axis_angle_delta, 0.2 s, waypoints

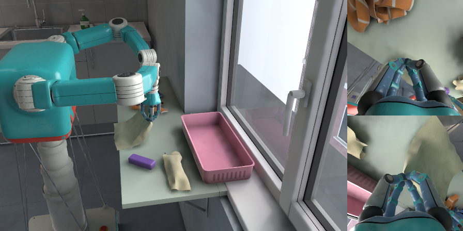R 446 -85 120, -4 0 -100, 0 100 0, 1, tips 0 -8 123, 10 0 123, 0 6 121, -5 0 123. L 451 111 118, -5 0 -100, 100 -1 -5, 0, tips 0 5 123, 5 0 125, 0 -6 125, -9 0 125. Base. Camera 335 -1285 768, 15 87 -47, 98 -18 -1

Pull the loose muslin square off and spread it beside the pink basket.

right position: 2.1 -0.1 -1.7; rotation: -0.53 -0.84 -0.08 0.5; gripper: 0.0; thumb: 0.0 2.3 -1.6; index: -3.1 0.0 -2.4; middle: 0.0 -2.5 -2.0; ring: 3.0 0.0 -2.6
left position: 2.0 0.0 -1.7; rotation: -0.44 -0.89 0.11 0.4; thumb: 0.0 -2.3 -1.7; index: -3.3 0.0 -3.0; middle: 0.0 3.5 -2.9; ring: 3.4 0.0 -2.9
base: 0.0 0.0 0.0
